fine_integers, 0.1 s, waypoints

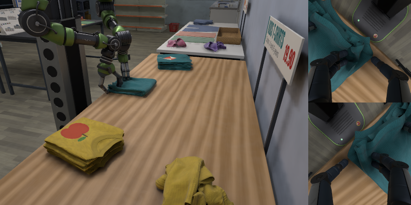R 202 -72 25, 14 19 -97, 56 80 24, 55, tips 0 -36 145, 12 36 147, -12 36 147. L 201 95 25, 13 -19 -97, -55 80 -23, 55, tips 0 36 145, 12 -36 146, -12 -36 146. Base. Camera 727 -1086 504, -25 86 -45, 96 28 0
20220,-7169,2495,9153,29017,3486,5482,0,-3618,14505,1152,3581,14670,-1152,3566,14659,20081,9505,2466,-9007,29218,-3374,5491,0,3629,14517,1152,-3583,14644,-1151,-3561,14638,0,0,0

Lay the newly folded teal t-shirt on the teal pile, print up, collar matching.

20300,-7030,2285,9209,28931,3648,4519,0,-3217,14514,1152,3081,14670,-1152,3066,14659,20224,9351,2150,-9047,29069,-3633,4445,0,3129,14517,1152,-3083,14644,-1151,-3060,14638,5,-4,3
